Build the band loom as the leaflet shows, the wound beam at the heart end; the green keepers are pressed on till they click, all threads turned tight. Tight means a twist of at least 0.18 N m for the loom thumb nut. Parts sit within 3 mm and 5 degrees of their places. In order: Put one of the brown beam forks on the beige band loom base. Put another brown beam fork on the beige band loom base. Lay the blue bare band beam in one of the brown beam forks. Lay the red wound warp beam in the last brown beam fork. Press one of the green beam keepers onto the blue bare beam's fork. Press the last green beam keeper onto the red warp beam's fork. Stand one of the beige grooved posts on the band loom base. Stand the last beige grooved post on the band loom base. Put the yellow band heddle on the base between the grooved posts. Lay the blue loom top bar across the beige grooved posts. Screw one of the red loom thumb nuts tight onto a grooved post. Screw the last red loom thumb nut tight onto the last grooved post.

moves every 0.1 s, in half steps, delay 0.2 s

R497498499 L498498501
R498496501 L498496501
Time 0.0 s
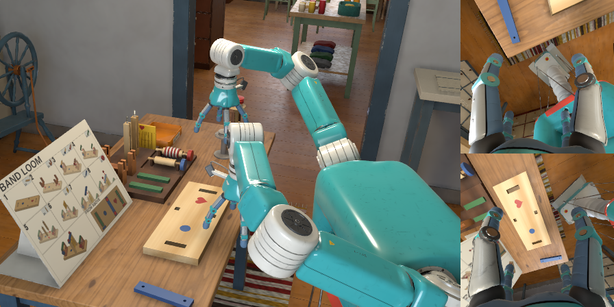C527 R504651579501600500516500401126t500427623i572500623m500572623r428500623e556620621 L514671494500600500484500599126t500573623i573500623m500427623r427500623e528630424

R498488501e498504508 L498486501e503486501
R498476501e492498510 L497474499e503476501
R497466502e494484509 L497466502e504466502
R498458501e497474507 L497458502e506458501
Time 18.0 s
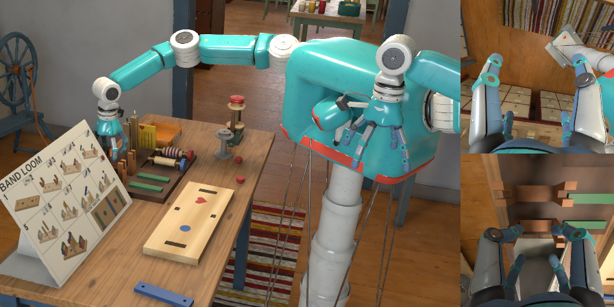C527 R415698621500600500551500414062t500462623i537500623m500537623r462500623e469620660 L583621491500600500432500573126t500573623i573500623m500427623r427500623e645586469

L494500502
L490500502
hold
hold
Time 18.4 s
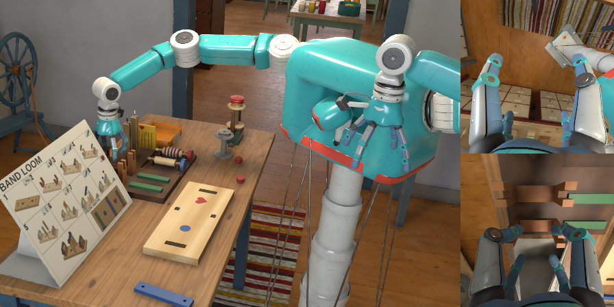C527 R415698621500600500551500414062t500462623i537500623m500537623r462500623e469620660 L583621491500600500432500573126t500573623i573500623m500427623r427500623e645586469

hold
R494522500
R492544498500500498500
R492564498
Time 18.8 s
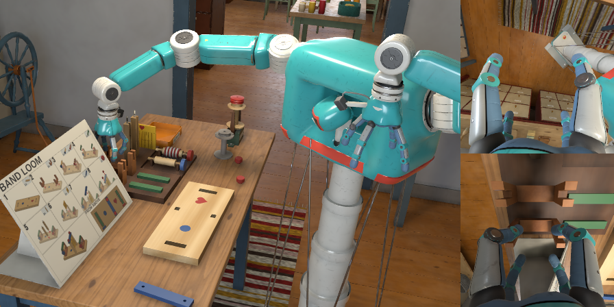C527 R415698621500600500551500414062t500462623i537500623m500537623r463500623e469620660 L583621491500600500432500573126t500573623i573500623m500427623r427500623e645586469

R492572498
R494574500
R492568500
R492554500
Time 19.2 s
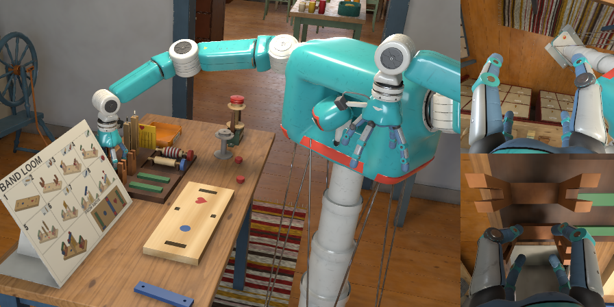C527 R415709621501600500551500414062t500462623i537500623m500537623r462500623e469628656 L582621491500600500432500573126t500573623i573500623m500427623r427500623e645586469

R492538498
R492522500
hold
hold
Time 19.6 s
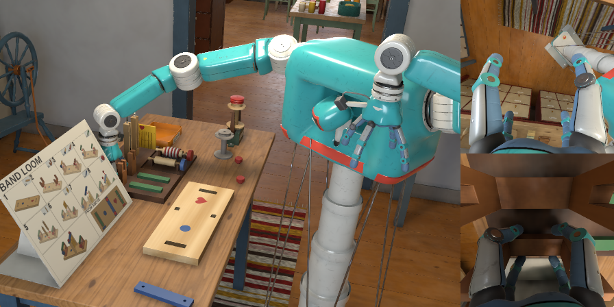C527 R415720621501600500551499414062t500462623i537500623m500538623r462500623e470636650 L583621491500600500432500573126t500573623i573500623m500427623r427500623e645586469

hold
hold
hold
R490506498
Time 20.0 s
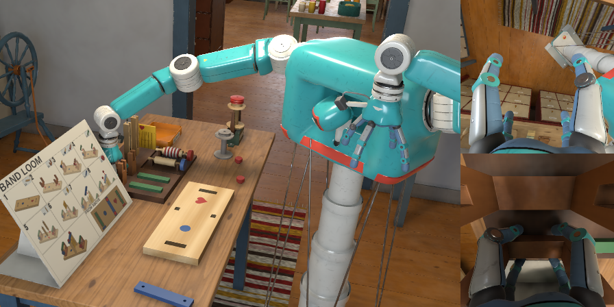C527 R415721621501600500551500414062t500462623i537500623m500538623r462500623e471637650 L583621491500600500432500573126t500573623i573500623m500427623r427500623e645586469

R488508500
hold
hold
Rt500502500i498500500m500498500r501500500
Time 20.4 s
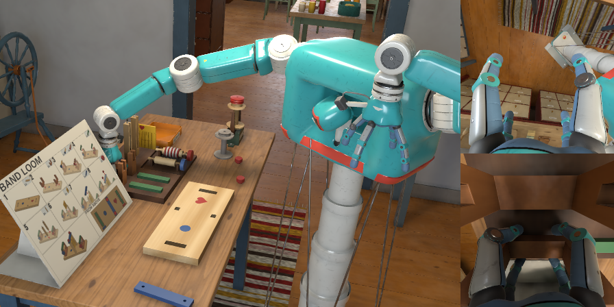C527 R414721621501600500551500414062t500462623i538500623m500538623r463500623e471637649 L583621491500600500432500573126t500573623i573500623m500427623r427500623e645586469

Rt500511500i490500500m500490500r510500500
Rt500513497i482500496m500483496r517500496
Rt500530487i460500480m500460480r540500480
Rt500537475i452500462m500452462r548500462
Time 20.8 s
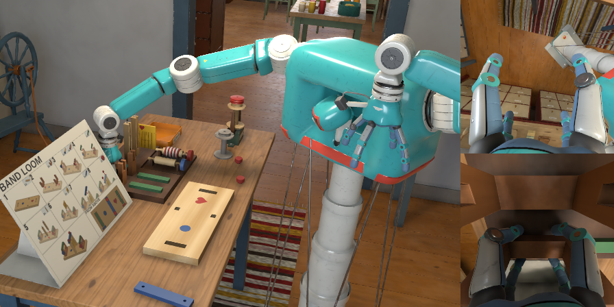C527 R414721621501600500551500414061t500463624i538500623m500537623r463500623e471637649 L583621491500600500432500573126t500573623i573500623m500427623r427500623e645586469

R492500498t500532481i458500471m500458471r542500471
R492492498t500530482
R492480500m500458470
R494470500
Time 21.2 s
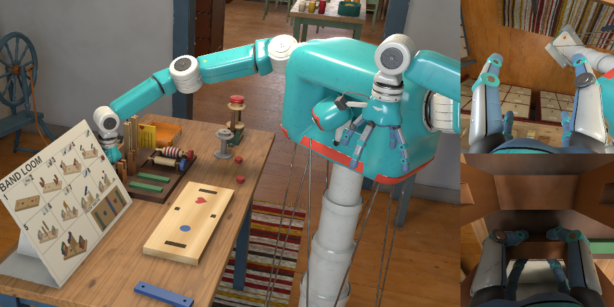C527 R414721621501600500551500414041t500473621i528500621m500528622r472500621e471637649 L583621491500600500432500573126t500573623i573500623m500427623r427500623e645586469

R494454502e489446530
R494438500
R496420502
R496404500
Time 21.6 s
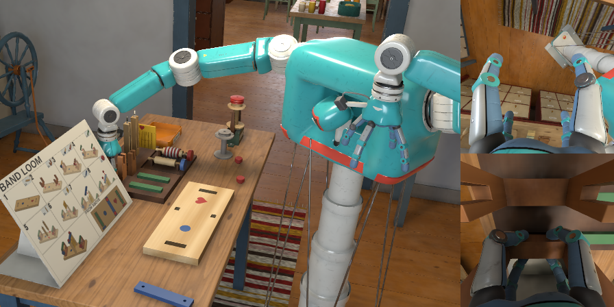C527 R414714621501600500551500414041t500473621i528500621m500528622r472500621e469631653 L583621491500600500432500573126t500573623i573500623m500427623r427500623e645586469

R496398502
R496398502
R496398500e506434520
R496396500
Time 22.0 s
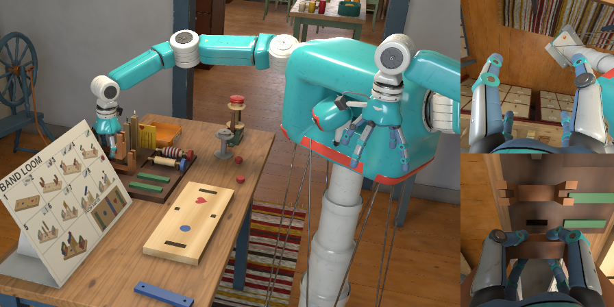C527 R414693621500600500551500414041t500473621i528500621m500528622r472500621e469618661 L583621491500600500432500573126t500573623i573500623m500427623r427500623e645586469

R496396500
R498398496
R512414476500502498500
R535436449
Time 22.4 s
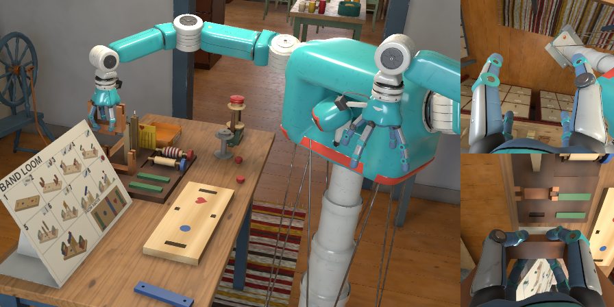C527 R414670621500600500551500414041t500473621i528500621m500528622r472500621e470607664 L583621491500600500432500573126t500573623i573500623m500427623r427500623e645586469

R549466429
R556492423500500500500e496480478
R556524423e496492476
R551548427e493508470
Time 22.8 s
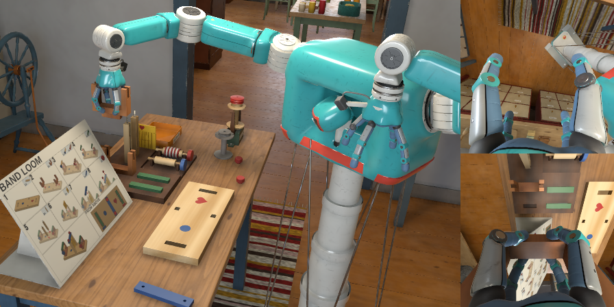C527 R422655612501600500550500413041t500473621i528500621m500528622r472500621e471601664 L583621491500600500432500573126t500573623i573500623m500427623r427500623e645586469

R549560429e489514458
R549562431
R549560429
R549560431
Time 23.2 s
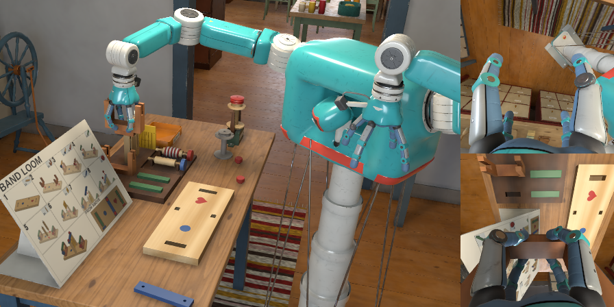C527 R433662597501600500550500413041t500473621i528500621m500528622r472500621e469602658 L583621491500600500432500573126t500573623i573500623m500427623r427500623e645586469

R551560429
R551562431
R549560431
R549560431500500502500e504524424
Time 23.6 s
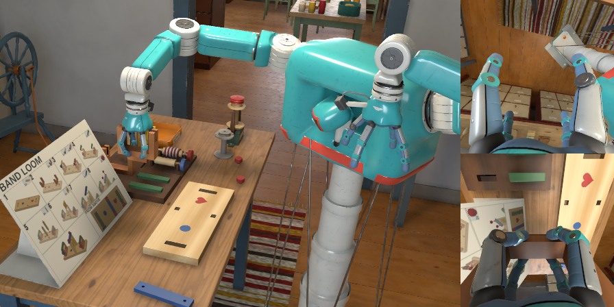C527 R446676580501600500550500413041t500473621i528500621m500528622r472500621e467608648 L583621491500600500432500573126t500573623i573500623m500427623r427500623e645586469

R549560431
R551560429t500529483
R551560431
R551558431
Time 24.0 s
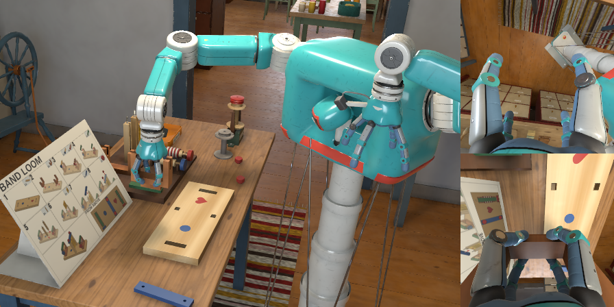C527 R458689565500600500550500413041t500473621i528500621m500528622r472500621e468615635 L583621491500600500432500573126t500573623i573500623m500427623r427500623e645585469

R549558433
R549556437
R537548451e533526429
R525538466
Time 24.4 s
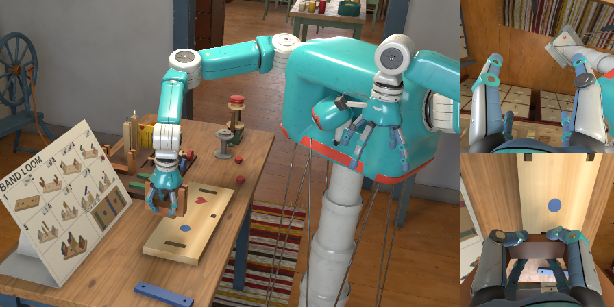C527 R470702549500600500550500413041t500473621i528500621m500528622r472500621e472625619 L583621491500600500432500573126t500573623i573500623m500427623r427500623e645586469

R512526482
R502518494
R498512500498502500500
R498510502
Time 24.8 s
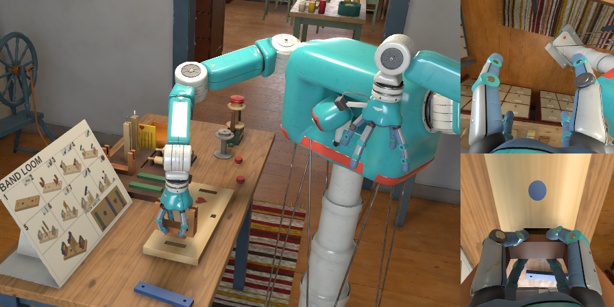C527 R476710541500600501550500413041t500473621i528500621m500528622r472500621e477630610 L583621491500600500432500573126t500573623i573500623m500427623r427500623e645586469

R498508502500500500500
R498506502
R498504502
hold
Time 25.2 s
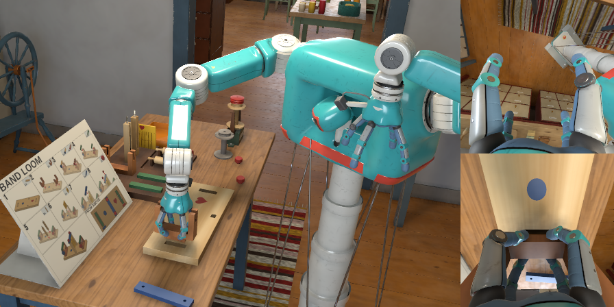C527 R476712541500600500549500413041t500473621i528500621m500528622r472500621e477631610 L583621491500600500432500573126t500573623i573500623m500427623r427500623e645586469

hold
hold
hold
hold
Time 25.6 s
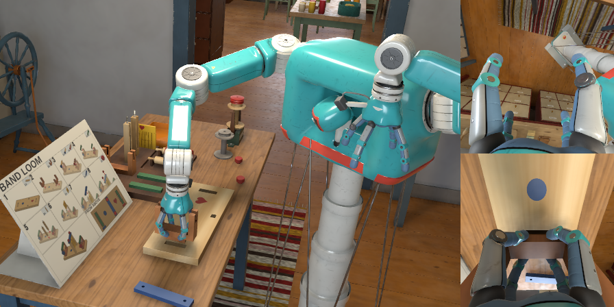C527 R476713541500600500549500413041t500473621i528500621m500528622r472500621e478631610 L583621491500600500432500573126t500573623i573500623m500427623r427500623e645586469

R500500502
hold
hold
R498510500498500498500
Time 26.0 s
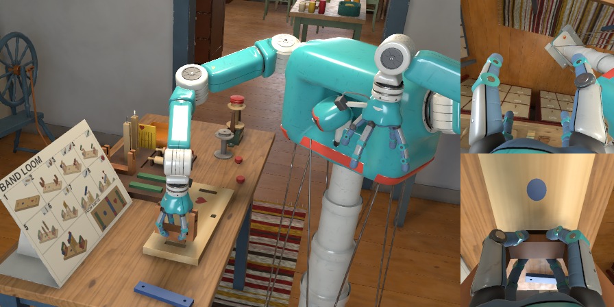C527 R476712541500600500549500413041t500473621i528500621m500528622r472500621e477631610 L583621491500600500432500573126t500573623i573500623m500427623r427500623e645586469

R496518498496500498500
R498522500
R498520500
R498522500
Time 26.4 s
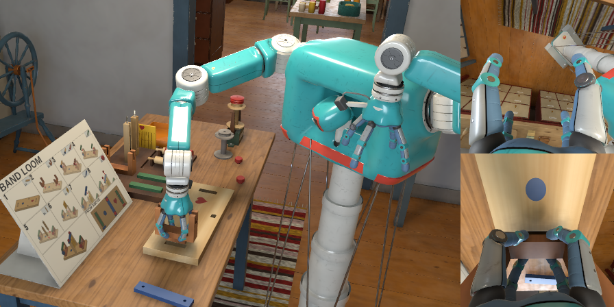C527 R476714541501600499549498413041t500473621i528500621m500528622r472500621e478633610 L583621491500600500432500573126t500573623i573500623m500427623r427500623e645586469

R498524502
R498526502
R498524500
Rt500529484m500458469
